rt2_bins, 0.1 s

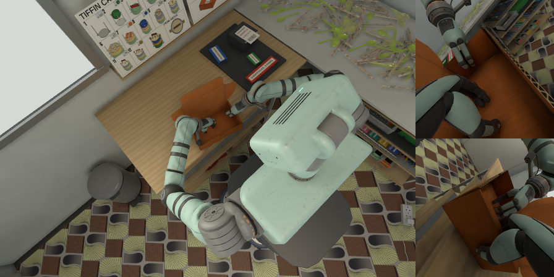R 412 -155 791, 33 -8 -94, 23 97 0, 7, tips 13 39 102, 18 59 104, 3 59 103. L 436 -7 774, 0 0 -100, 1 100 0, 31, tips 12 -19 104, 17 -62 105, 4 -63 105. Base. Camera 67 208 1764, 32 -17 -93, -66 -75 -9

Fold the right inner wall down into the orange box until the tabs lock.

0 128 127 128 128 128 128 255 128 130 128 128 126 128 128 126 127 128 128 128 128 128 128 148 128 128 128 128 128 128 128 128 128 128 128 128
